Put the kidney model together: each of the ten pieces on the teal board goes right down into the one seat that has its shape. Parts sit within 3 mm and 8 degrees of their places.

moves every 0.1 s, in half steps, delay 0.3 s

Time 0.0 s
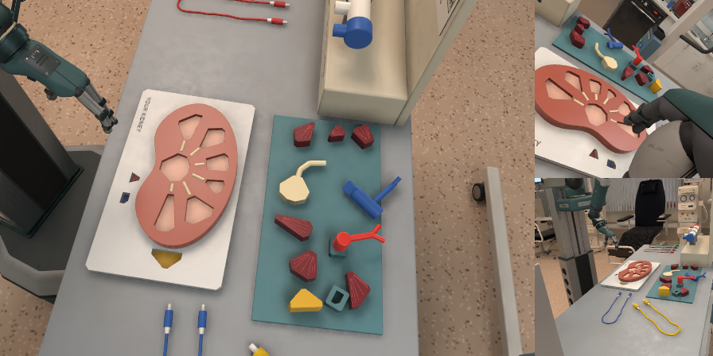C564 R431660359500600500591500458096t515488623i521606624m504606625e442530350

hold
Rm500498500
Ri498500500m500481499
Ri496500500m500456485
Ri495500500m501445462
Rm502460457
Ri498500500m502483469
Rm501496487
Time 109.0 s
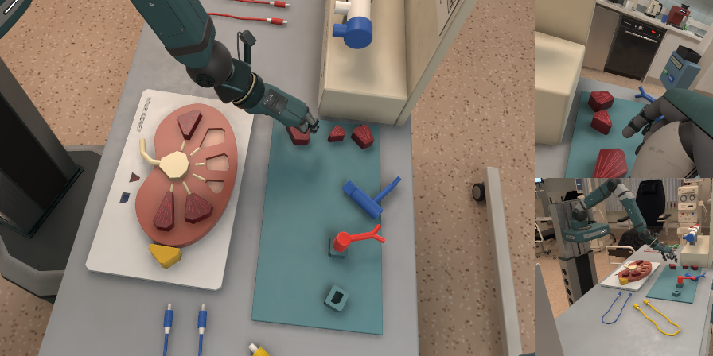C564 R525687376528591531584493446046t515505625i515589625m506544574e441566376

hold
R500500500500500500500
R501502499
R508514497
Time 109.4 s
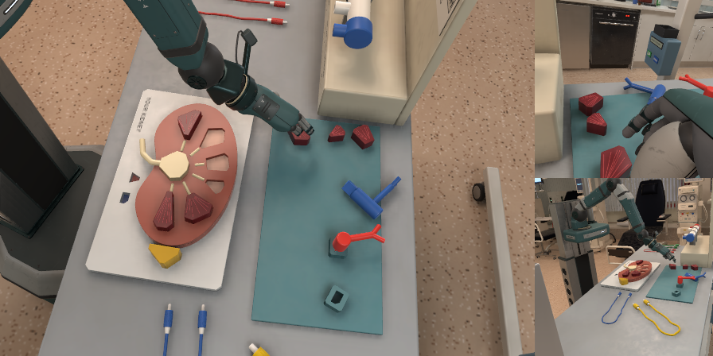C564 R524686376536584540574500433046t515505625i515589625m506544574e441565376

R516526493
R516534493
R511532494
R504528496
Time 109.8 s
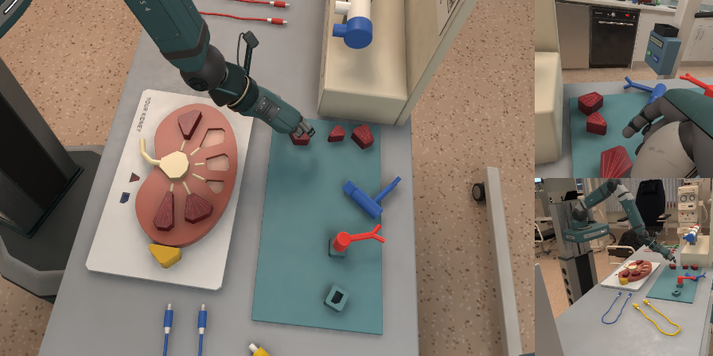C564 R525688375536584540574500433046t515505625i515589625m506544574e442566376

R500522497
R499512499500500500500
hold
hold
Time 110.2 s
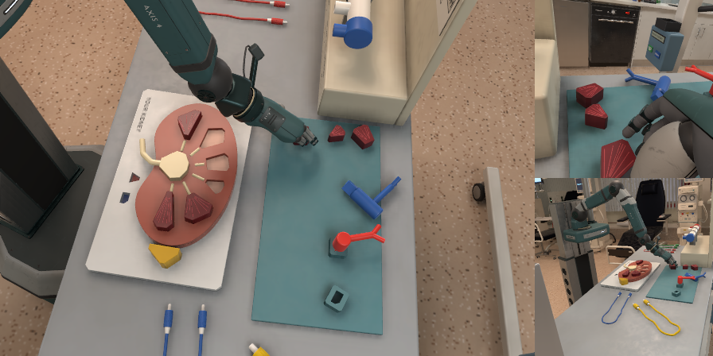C564 R527695375536584540574500433046t515505625i515589625m506544574e445573375

Rt500504500i500495500
hold
Ri500495500
Rt500503500i500495500
Rt500503500i500495500
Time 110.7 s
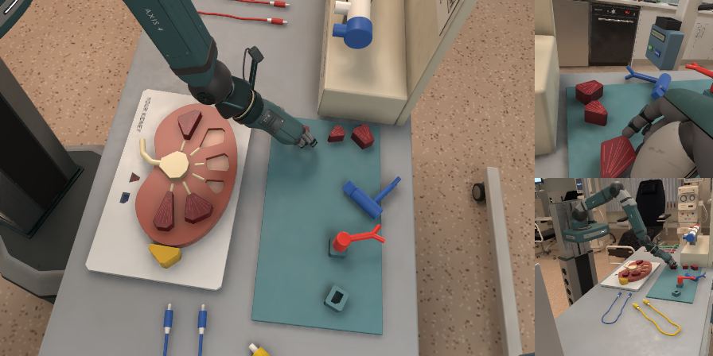C564 R527695375536584540574500433043t515507625i515586625m506544574e445574375

Rt500503500i500495500
Rt500501500i500497500
Rt500506500i501494500m500500498
R500500500499498501500t500507500i501493500m500500497
R503500500490490507500t501509499i501492499m500500497
R504500501482482513500m500500497
R506500503477474517500m500500497
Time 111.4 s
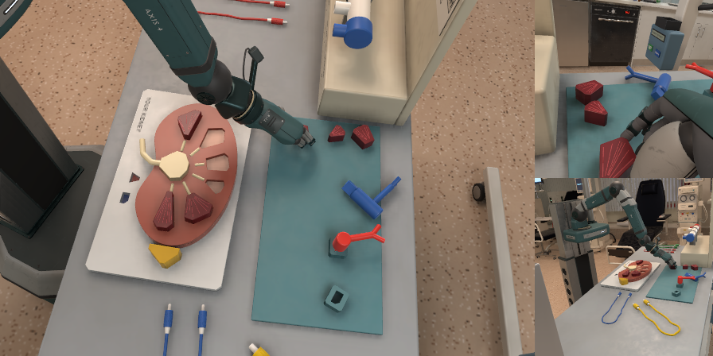C564 R527695375536585540574500433038t515509625i515581625m506544573e445574375

R504498504473470518500t500508500m500500497
R504498504472466517500m500500497
R504500504472464514500
R504500504473464513500m500500497
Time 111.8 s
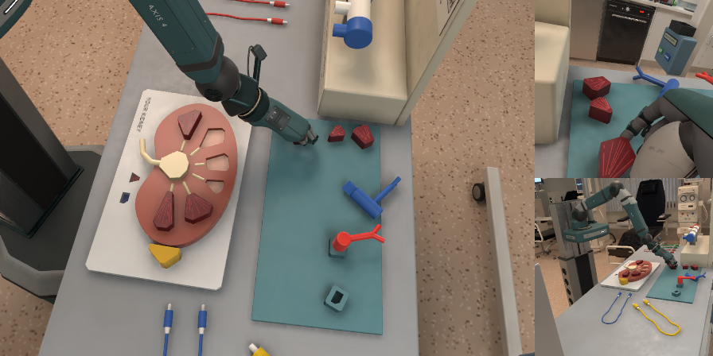C564 R527695375522592533583499444037t516510624i515580625m506544569e445573376

R504500504473464510500
R503500506472462509500m500500497
R501500504473462507500
R500502506473462504500
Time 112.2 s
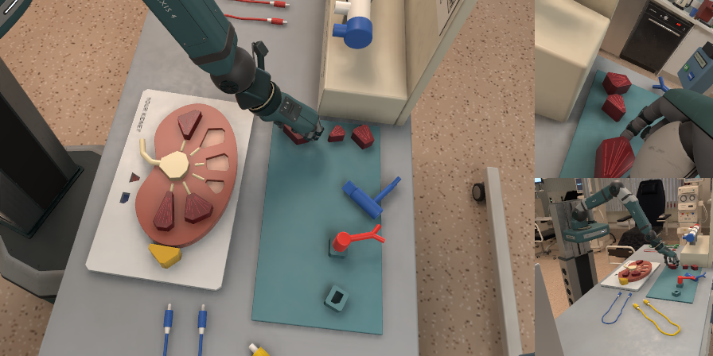C564 R527695375508598519593499464037t516510624i515580625m506544566e445572377

R500502506473462501500m500501499
R500502506473462501500
R499502504473462499500
R499502504473462496500
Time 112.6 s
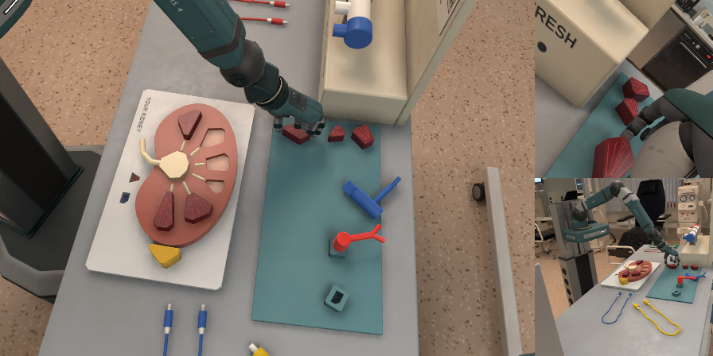C564 R527695375501600501600500491037t516510624i515580625m506544563e445573378

R497502506473464496500
R497502506477470494500
R497502503482476496500
R499502501489486497500
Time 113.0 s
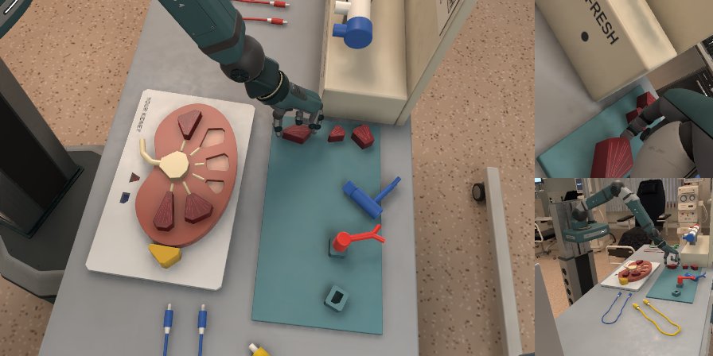C564 R527695375504598481598500518037t516510624i515580625m506545563e445572379

hold
hold
Rt500506500i501494500
R501498499t500502500i500498500
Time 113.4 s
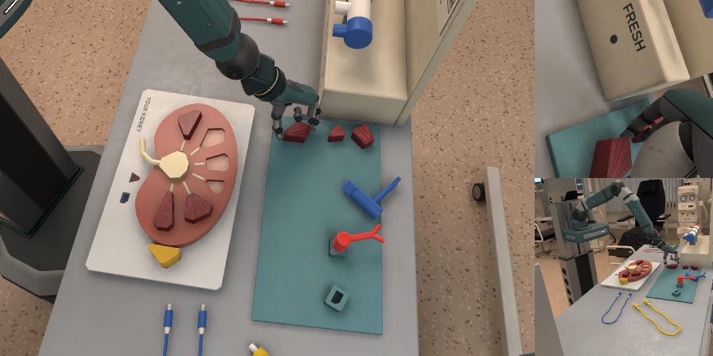C564 R527695376511595469594500535037t516510624i515580625m506545563e445572380

Rt500499500i500501500
R500496500t500497500i500503500
R500490500t500495500i500505500
R499484499501502499500t500492500i500509500m500499505
R496484499513516499500t500496500i500507500m500499506
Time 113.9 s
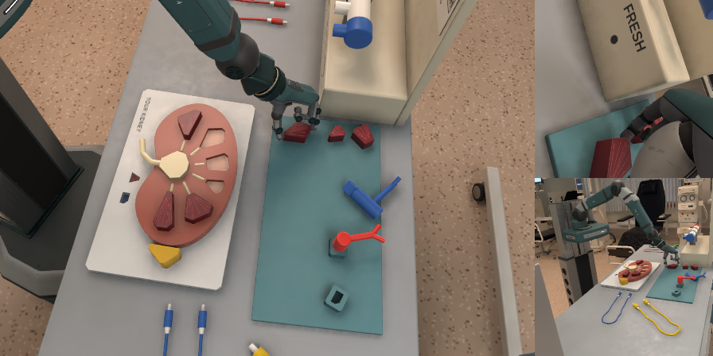C564 R527695376511595469594500535040t515508624i515582625m506545563e445572380

R493484499525532497500t500499500m500500506
R492482500537546497500m500500506
R489480500544554496500m500500505
R486480497548558497500m500500504
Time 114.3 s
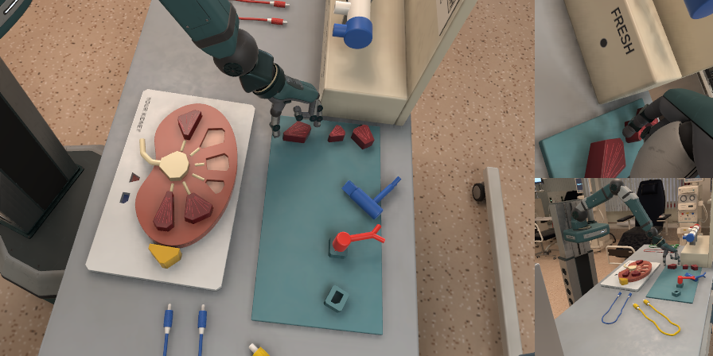C564 R527692376509597477597497525049t515502625i515590625m506544568e444569380

R486480497549558496500m500500502
R484482499548558494500
R484484499545554494500
R487486499538544496500
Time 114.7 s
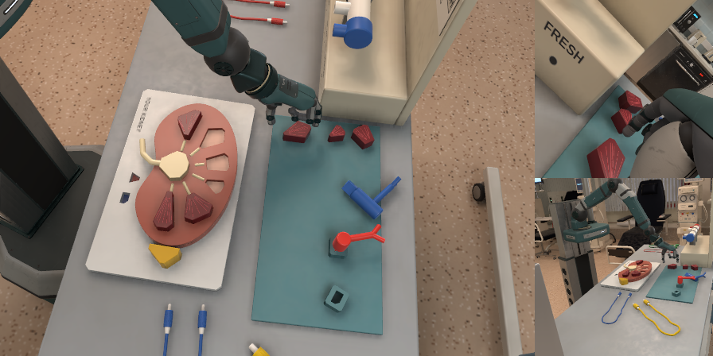C564 R524688377508600502599492488049t515503625i515590625m506544573e442566379

R490490499528534497500
R494494500516520499500
hold
hold
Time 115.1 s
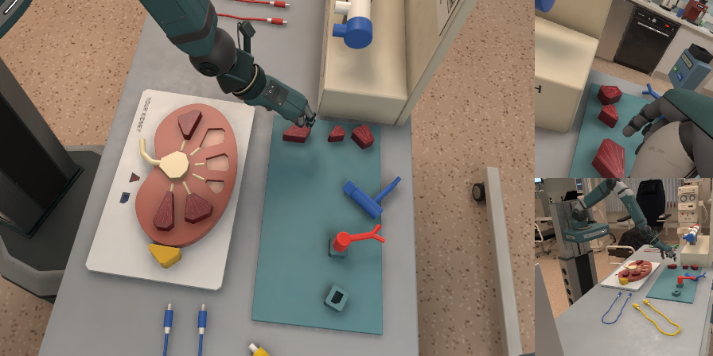C564 R522685378517595528588498453049t515503625i515590625m506544574e440563378

R500500500500500500500
hold
R501502499
R516514493
R528528486499500501500
R532536484
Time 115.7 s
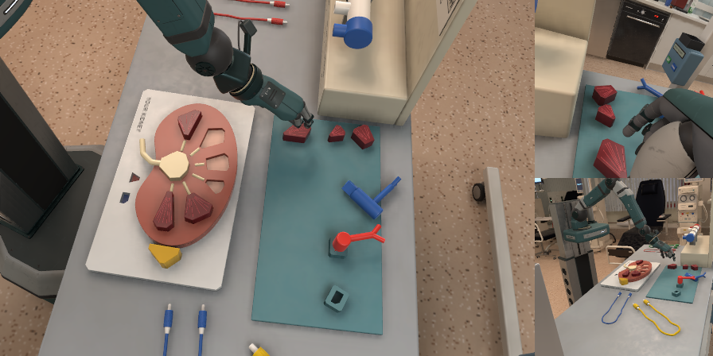C564 R521685378519593531585500448049t515503625i515590625m506544574e439562378

R527536487
R514532491
R504526496
R500516497
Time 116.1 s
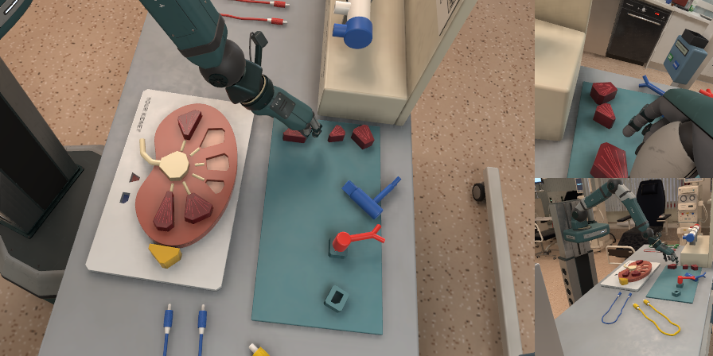C564 R527691375518593531585501448049t515503625i515590625m506544574e443569376

R499506499
hold
hold
Rt500504500i500494500
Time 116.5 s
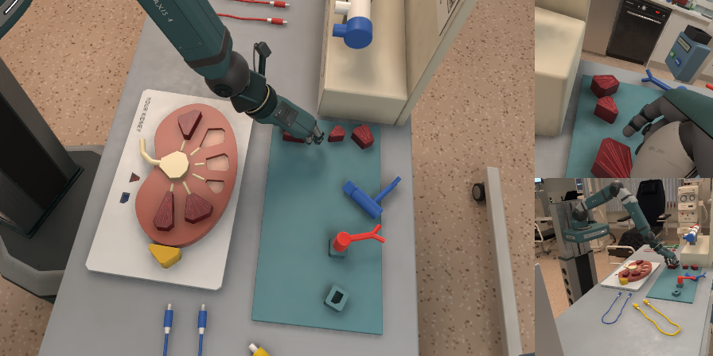C564 R528695375518593530585500448049t515503625i515590625m506544574e445573376

hold
Rt500504500i500494500
Rt500504500i500494500
Rt500504500i500495500
R500500500500500500500i500495500
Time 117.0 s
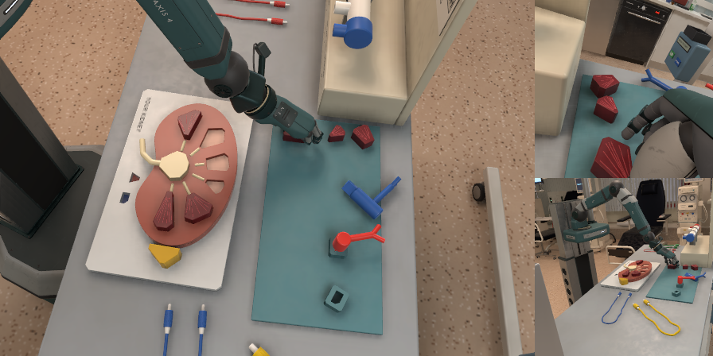C564 R528695375518593530585500448042t515506625i515585625m506544574e445573376

Rt500503500i500495500
Rt500504500i500495500
Rt500504500i500495500
Rt500504500i500495500
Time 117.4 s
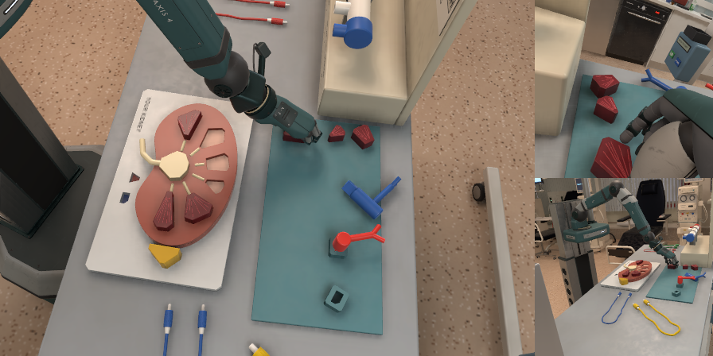C564 R528695375518593530585500448035t515510625i515578625m506544574e445573376

Rt500504500i500495500
Rt500504500i500496500
Rt500505500i500495500
Rt500505500i500495500
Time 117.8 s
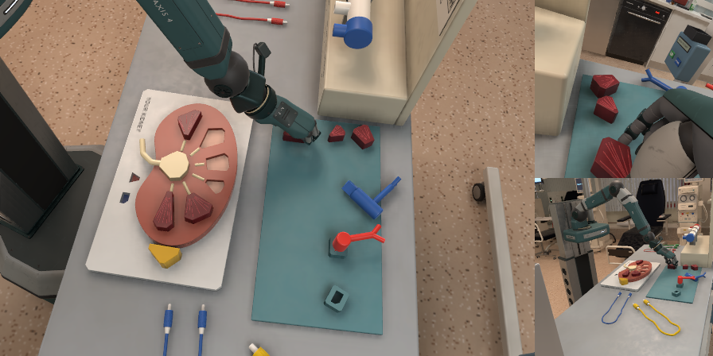C564 R528695375518593530585500448028t515515625i515573625m506544574e445573376

Rt500505500i500495500
Rt500503499i500497499
Rt500507498i501493498m500500497
Rt500508499
R500500500497498500500t501509499i501492498m500500497
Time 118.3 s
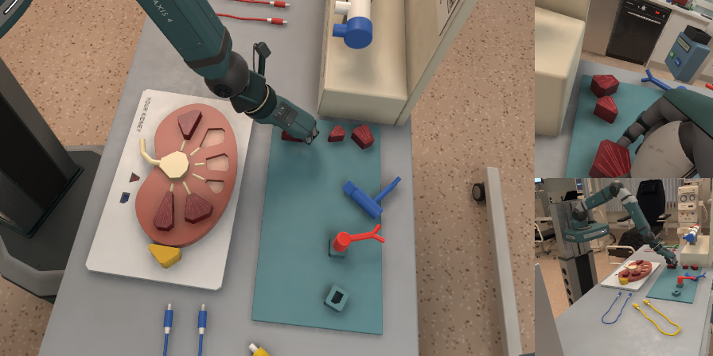C564 R528695375518593530585500448022t515519625i515569626m506544574e445573376

R501500501492490503500m500500497
R503500503483480509500m500500497
R504500504477470511500m500500497
R504500504475464511500
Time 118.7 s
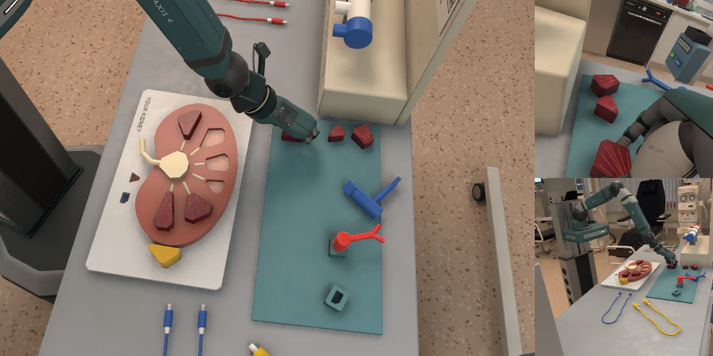C564 R528695375517594529587499450021t515519624i515568625m506544570e445573376

R501500504473462510500t500508499m500500497
R501500504472462509500
R501500504472462506500
R503500506473462504500m500501497
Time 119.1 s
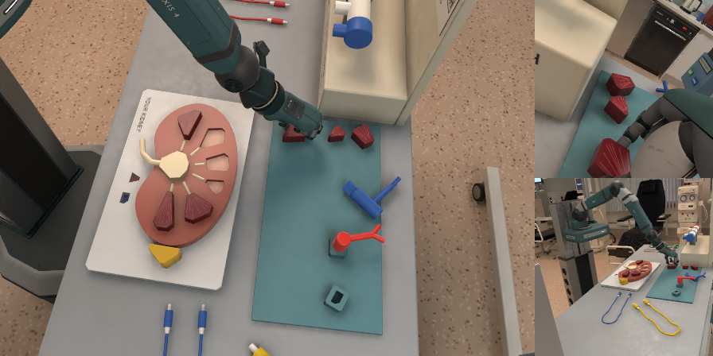C564 R528695375506599516595499469021t516519624i515568625m506544567e445573377

R500502506473462501500
R497502506473462501500
R499502504476468499500
R499502504482474499500
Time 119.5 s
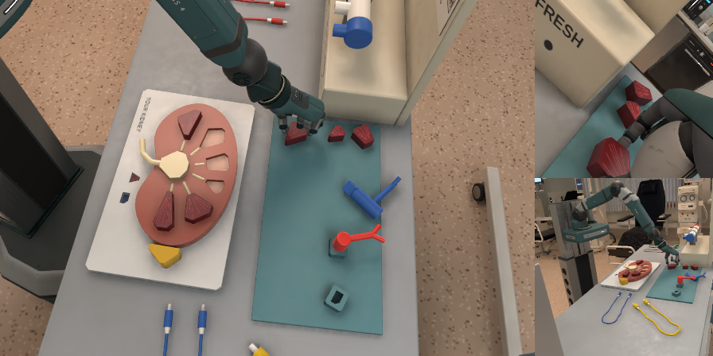C564 R528695375500600497600500496022t516519624i515568625m506545564e445573378

R500500503490486499500
R499496501
R496474499
R486450497500502500500
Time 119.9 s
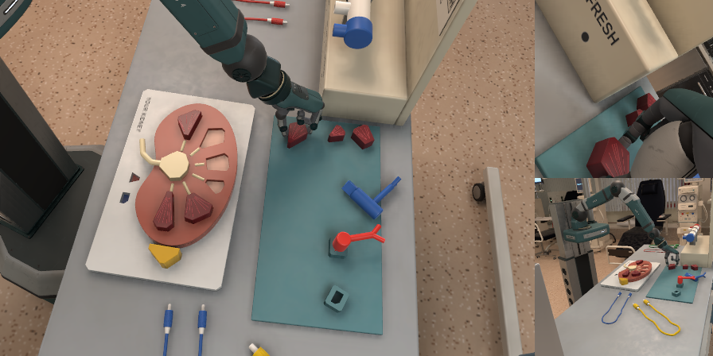C564 R528695375503598482598500518022t516519624i515568625m507545563e445573379

R462440493503506500500
R435450489507512501500
R417470485510516501500
R408488482510518501500
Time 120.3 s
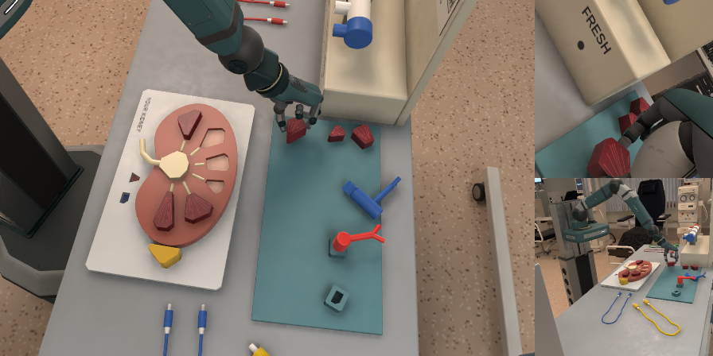C564 R526689375504598482598500517022t516519624i515568625m507545563e443568379

R402498482510518501500
R402500482510520501500
R407500483510518501500
R415500483508518503500
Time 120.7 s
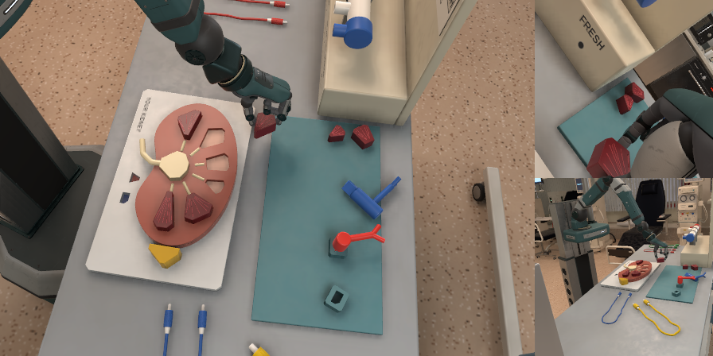C564 R506683372501599489600499505022t516519624i515568625m507545563e434554377

R432502486507514501500
R449500489504510501500
R470500493501506501500
Rt499509499i501493499
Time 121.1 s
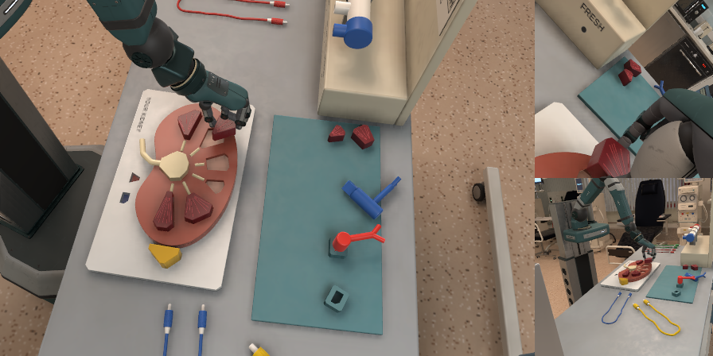C564 R490683369500600494600500493022t516519624i515568625m507545563e430549376

hold
hold
R504514499501502499500
R504528499503504497500
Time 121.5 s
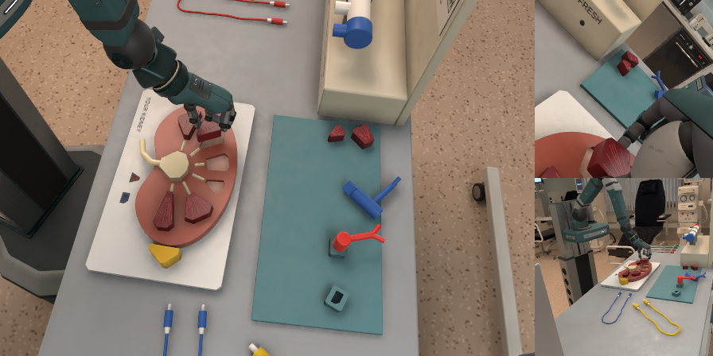C564 R485683368500600496599500490022t515520624i515568625m507545563e428548375

R504526499
R503516500
R500510500
R500510500t501507499
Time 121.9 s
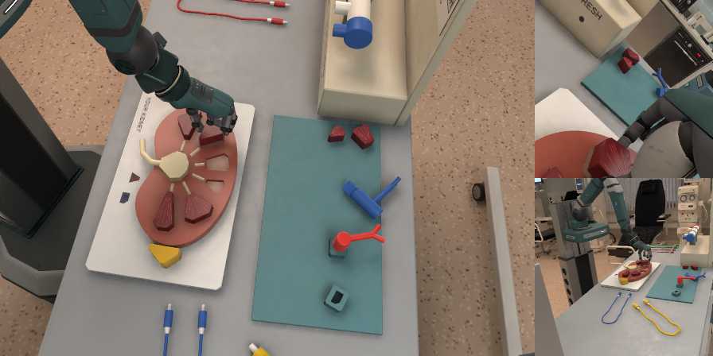C564 R486687368501600497599499488021t514520624i515569625m507545563e430550374

R500510500
R499508499
R499504499
R500502500
